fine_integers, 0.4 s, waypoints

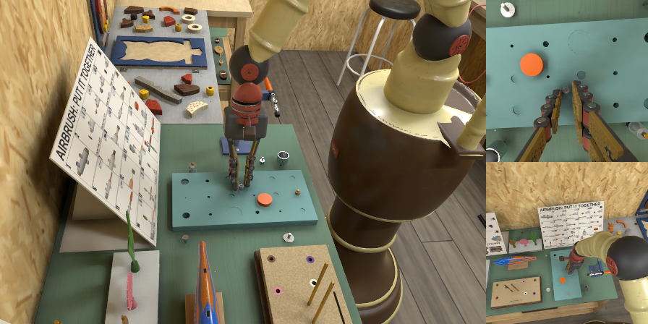R 515 207 44, -1 20 -98, 100 3 -1, 17. Base. Camera 634 855 713, -13 -72 -68, -99 9 10
51497,20736,4380,-20770,-21414,-2029,1664,0,0,0

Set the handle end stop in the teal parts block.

51435,20665,4447,-20791,-21487,-2087,781,-12,-70,-1
